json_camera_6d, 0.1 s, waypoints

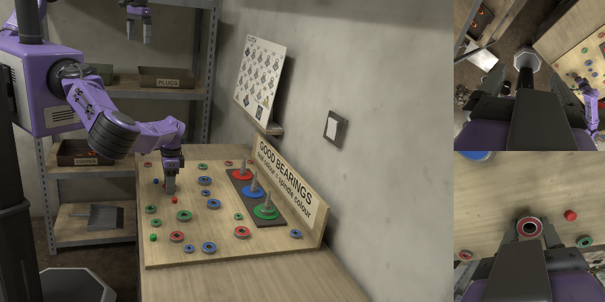R -199 123 1144, -10 91 40, 26 42 -87, 51. L -364 -465 1368, -11 91 40, 78 33 -54, 94. Base. Camera 1481, 11 -91 -40
{"right": {"position": [-0.199, 0.123, 1.144], "rotation": [0.959, -0.015, 0.282, 0.263, 0.416, -0.871], "gripper": 0.051}, "left": {"position": [-0.364, -0.465, 1.368], "rotation": [0.623, -0.255, 0.740, 0.775, 0.328, -0.540], "gripper": 0.094}, "base": [0.000, 0.000, 0.000]}

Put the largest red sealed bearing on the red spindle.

{"right": {"position": [-0.166, 0.081, 1.142], "rotation": [0.959, -0.018, 0.284, 0.265, 0.414, -0.871], "gripper": 0.040}, "left": {"position": [-0.364, -0.464, 1.368], "rotation": [0.623, -0.254, 0.740, 0.775, 0.328, -0.540], "gripper": 0.094}, "base": [0.000, 0.000, 0.000]}
